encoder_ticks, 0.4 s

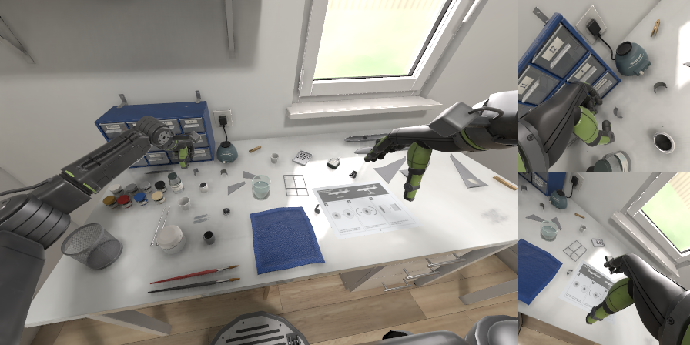R joints 71 88 -29 135 -87 95 -134, 329 -327 249, 0 0 -100, 100 0 0, 96, tips 15 -12 123, 21 106 124, 4 106 125, -13 107 122, -28 104 102. L joints 78 31 -72 70 58 -65 29, 663 175 71, 0 1 -100, -98 18 0, 21, tips 17 -22 106, 17 -72 108, 7 -43 74, -10 -41 66, -21 -39 60. Torso joints 276. Base. Camera 104 -14 501, 73 -11 -68, -15 -99 0
2853,3054,1721,3580,1054,3124,519,96,15,-12,123,21,106,124,4,106,125,-13,107,122,-28,104,102,2938,2400,1230,2849,2712,1307,2383,21,17,-22,106,17,-72,108,7,-43,74,-10,-41,66,-21,-39,60,276,0,0,2048

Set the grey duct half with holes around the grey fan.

2853,3053,1722,3580,1054,3125,519,96,15,-12,123,21,106,124,4,106,125,-13,107,122,-28,104,102,2919,2383,1205,2808,2724,1369,2343,21,17,-22,106,17,-73,107,7,-43,74,-10,-41,66,-21,-39,59,275,0,0,2048
